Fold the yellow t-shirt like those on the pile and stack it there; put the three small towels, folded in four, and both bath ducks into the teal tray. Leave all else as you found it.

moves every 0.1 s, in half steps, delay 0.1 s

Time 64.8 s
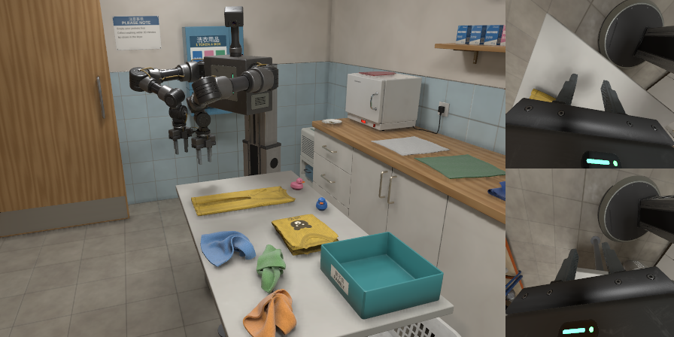C520 R403661750500600500578500563045e353567768 L437661707500600500578500562045e452566652

B489501429
B490501434
B491501439
B492501446
B493501453
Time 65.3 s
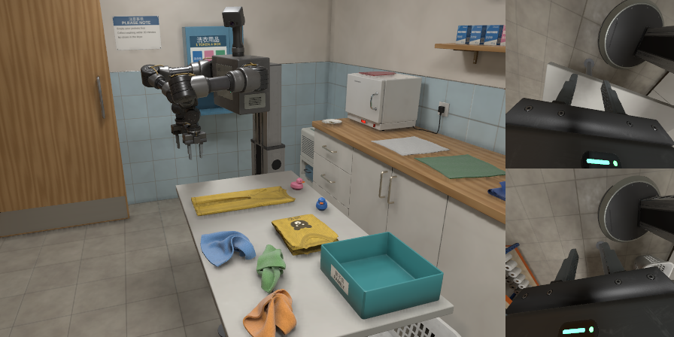C520 R402661775500600500591500542045e358567806 L424661725500600500591500541045e425566668

L500500497 B495501460
B496501468
B497500475
R500500497 L501500499 B497500483
L503500497500498500500 B499500491
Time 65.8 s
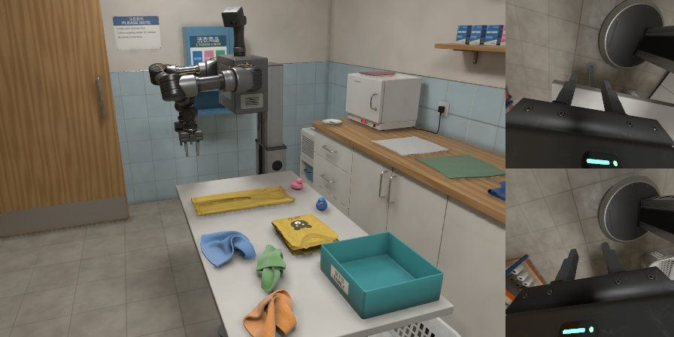C520 R403661787500600500595500530045e365567825 L420661734500600500595500530045e412566679

B502500497
B509500500
R500500497 B517500500
B527500499
L494502500 B536500498
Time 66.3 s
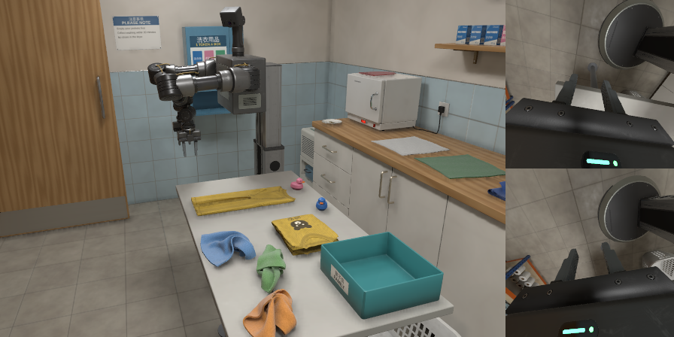C520 R401661786499600500596501530045e362567825 L417661733500600500595500530045e408566679

B544500498
B551500498
B557500498
B562500499
B567500499
